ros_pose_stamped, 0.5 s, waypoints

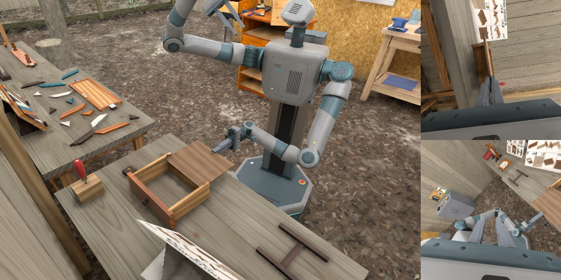R 402 -163 592, 7 75 -66, 45 -61 -65, 30. L 589 -159 75, 98 -22 1, -1 0 100, 5. Base. Camera 1430 322 911, -67 -40 -62, -51 86 0
right_pose: {position: {x: 0.4021, y: -0.1631, z: 0.5923}, orientation: {x: -0.890, y: -0.199, z: -0.124, w: 0.392}}
right_gripper: {position: 0.0297}
left_pose: {position: {x: 0.5895, y: -0.1587, z: 0.0748}, orientation: {x: 0.549, y: 0.441, z: 0.444, w: 0.554}}
left_gripper: {position: 0.0047}
base: {forward: 0.0000, left: 0.0000, turn_left: 0.000}

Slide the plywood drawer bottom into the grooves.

right_pose: {position: {x: 0.4024, y: -0.1633, z: 0.5922}, orientation: {x: -0.890, y: -0.199, z: -0.124, w: 0.392}}
left_pose: {position: {x: 0.6962, y: -0.1884, z: 0.0752}, orientation: {x: 0.549, y: 0.441, z: 0.444, w: 0.553}}
left_gripper: {position: 0.0000}
base: {forward: 0.0001, left: 0.0000, turn_left: 0.000}
